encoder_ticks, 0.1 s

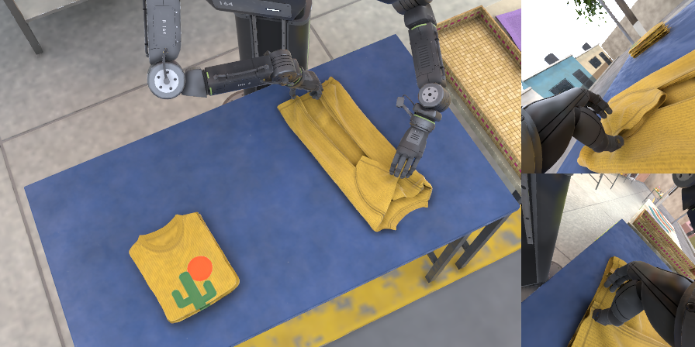R joints 50 1 -110 108 52 -59 -13, 136 135 811, 8 -11 -99, -60 79 -14, 40, tips 13 13 104, 18 66 105, 3 66 105, -11 66 102, -23 68 92. L joints -42 31 30 105 100 -36 -69, 329 423 825, 38 -12 -91, -88 27 -40, 40, tips 13 -13 105, 18 -65 105, 4 -66 105, -11 -66 102, -23 -67 92. Torso joints 779. Base. Camera 1095 270 2268, -42 -12 -90, -20 98 -4
2612,2054,802,3278,2642,1379,1899,40,13,13,104,18,66,105,3,66,105,-11,66,102,-23,68,92,1571,2400,2388,3238,3183,1641,1260,40,13,-13,105,18,-65,105,4,-66,105,-11,-66,102,-23,-67,92,779,0,0,2048

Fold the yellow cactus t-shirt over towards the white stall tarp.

2610,2049,801,3274,2641,1377,1902,40,13,13,104,18,66,105,3,66,105,-11,66,102,-23,68,92,1568,2397,2393,3237,3187,1638,1256,40,13,-13,105,17,-65,105,4,-66,105,-11,-66,102,-23,-68,92,779,0,0,2048
